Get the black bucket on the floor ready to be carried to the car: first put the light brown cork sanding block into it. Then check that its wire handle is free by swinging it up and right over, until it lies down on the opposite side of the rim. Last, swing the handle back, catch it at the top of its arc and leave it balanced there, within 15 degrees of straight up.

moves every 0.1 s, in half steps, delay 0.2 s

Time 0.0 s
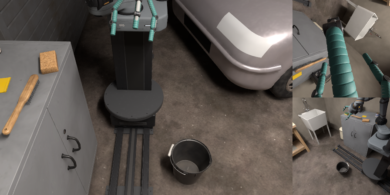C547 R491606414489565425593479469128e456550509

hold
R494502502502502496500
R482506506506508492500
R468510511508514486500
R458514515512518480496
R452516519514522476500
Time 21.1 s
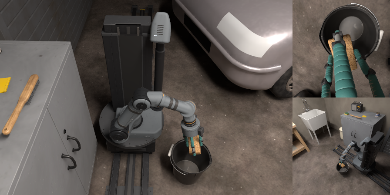C547 R571804435524596483410515459074e497718449

R498516500504498506500
R496536498508498512500
R496560496512496520500
R496576494516494524500
R494592494516494522500
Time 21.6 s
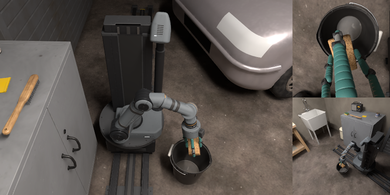C547 R571809435518598487410511458074e504721447

R494598496514496518500
R496602496510498514500
R498600498508498510500
R498596500
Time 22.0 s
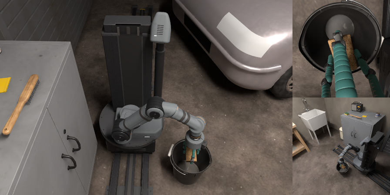C547 R570830433501600499411500455074e519732441

R498596500
R498594500
R498594500
R500580500
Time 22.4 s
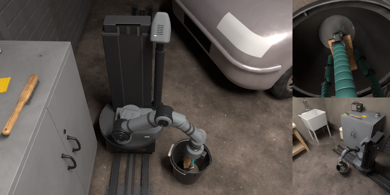C547 R569852433497600502411498455074e527743439

R500562500
R500546500
R500538500
R500530500e504526500
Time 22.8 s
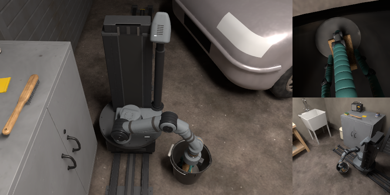C547 R569868433497600502411498455074e532752439

R500526500e502524500
R500516500
R500506500500500500512
hold
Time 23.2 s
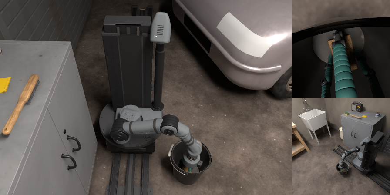C547 R569874433497600501411498455075e533757439

hold
hold
hold
hold
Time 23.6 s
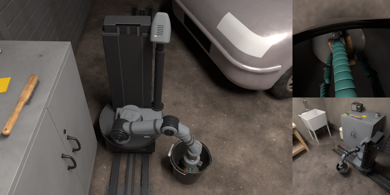C547 R569875433497600501411498455087e533757439

R500480500
R500458500
R502434500
R500418500
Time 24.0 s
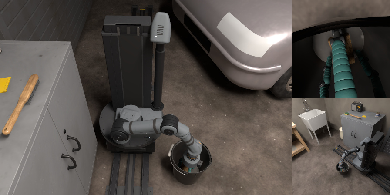C547 R569870433498600501411499455087e531754439

R502406498
R500404500
R500402500
R502402500
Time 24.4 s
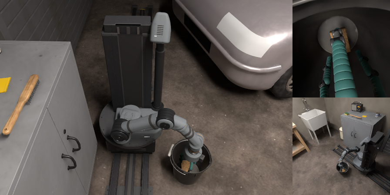C547 R569850433498600501411499455087e525741440

R502404500
R498404502500498500500
R484410508498494496500
R464424517494492490497
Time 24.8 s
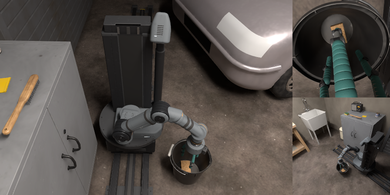C547 R569829433499600501411499454087e518730441

R442458529492488484500
R425488537490482480496
R421502537488482480500
R425504535488484480500
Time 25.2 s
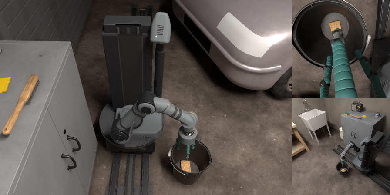C547 R557818439511599495416507445081e497719447

R440506529492486484500
R456504521494490490500
R476502510498496496500
hold
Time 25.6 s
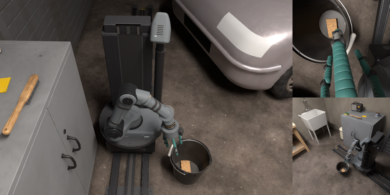C547 R544819446526596489424513436081e477714454

hold
hold
R508518500
R514538498e542508491
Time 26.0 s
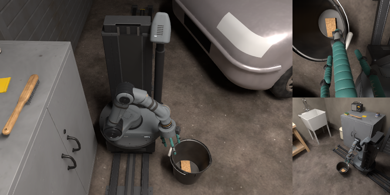C547 R543819446526596490424513436081e477714454

R518556496
R520566494
R518568492
R516562492
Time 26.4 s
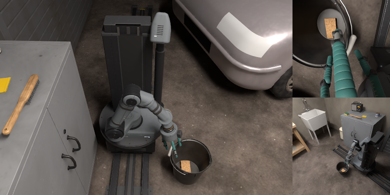C547 R547831445525596490424513436081e488718453

R514552494
R510538496
R506502498
R502468500
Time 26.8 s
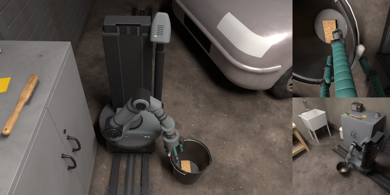C547 R550843444525596490424513436081e497724453

R500454500
R498454500
R500454500
R502456500
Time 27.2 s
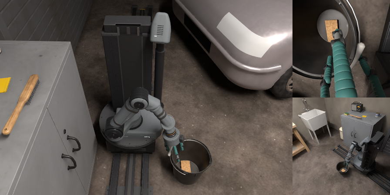C547 R550834444526596490424514436081e492719452

R504458500
R504458500
R508458498
R512458496
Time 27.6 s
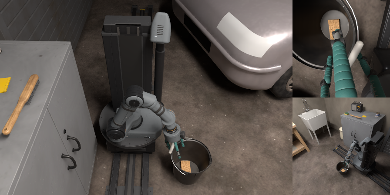C547 R550825444526596490424513436081e486716452

R516460494
R518460494498500502500
R522458492
R526458490
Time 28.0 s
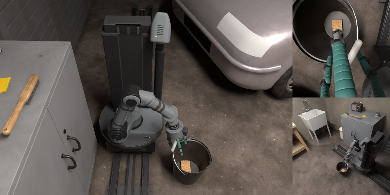C547 R553815443525596489424513436081e484714451

R532460489498500502500
R538464487498500506487
R540472485500502510500
R540480485502502512476
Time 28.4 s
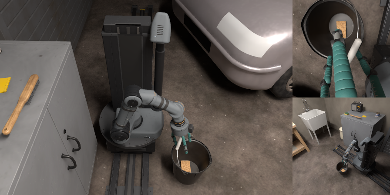C547 R560806440522597489424510436081e489714449

R542488485502500518500
R542492483504500522480
R542498485506500526500
R540502485508500528506
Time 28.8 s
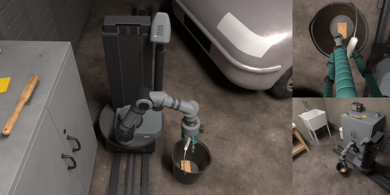C547 R569802437509599492423501436049e505718446

R544510485510500530500
R548516481512500530518
R552526481512500526500
R552532481510500522510
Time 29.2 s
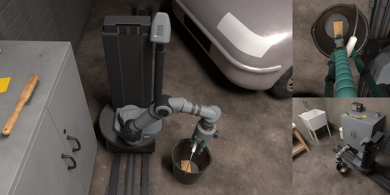C547 R578803433486599500424489436060e531726442

R548538481508500516500
R544540483506500510500
R540542485
R536542487500502500500
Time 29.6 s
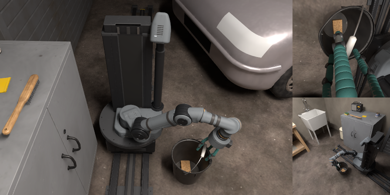C547 R589811430473596508425484435070e552739439

R532540487500502498500
R528540488
R522540490500500498500
R516540492
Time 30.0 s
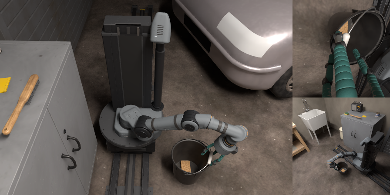C547 R596820427473596509425485436070e560747437

R512542494
R510542498
R506542498
R504540496
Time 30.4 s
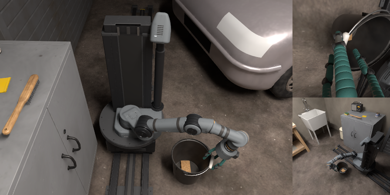C547 R599829426473596509425485436070e563753436

R504536496
R504528498
R504516500
hold
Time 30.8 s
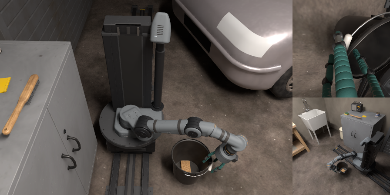C547 R600837425473596509425485436070e564757436

hold
hold
R490518500500500500497e486506496
R480536500500502498500e476512490
R480544502e480516490
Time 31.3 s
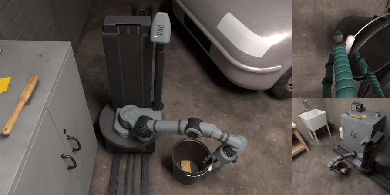C547 R600838426474596509425485436070e563758435

R486538504
R494508504
R498474500
R500454500
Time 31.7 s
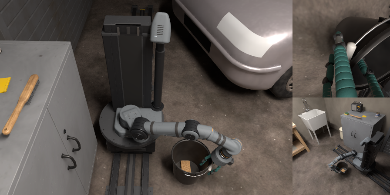C547 R596846426474596509424485436067e560760434

R500452500
R502452500
R502456500
R502460500
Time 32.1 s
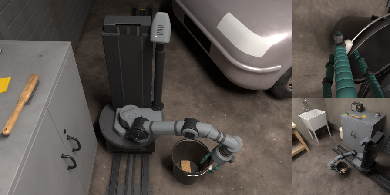C547 R596837426475596509424486436067e559754435

R500460500
R496458500
R492458502
R490460504
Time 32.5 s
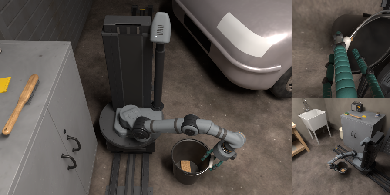C547 R597827426475596509424486436067e559750435

R488460506500500502500
R484458508
R480460508
R478460510498500502500
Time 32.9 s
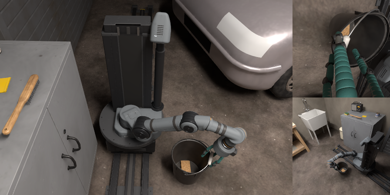C547 R594818427474596509424486436067e556744437

R474458510498500500497
R470462512496498496500
R464468513494498492486
R464476513490500486500
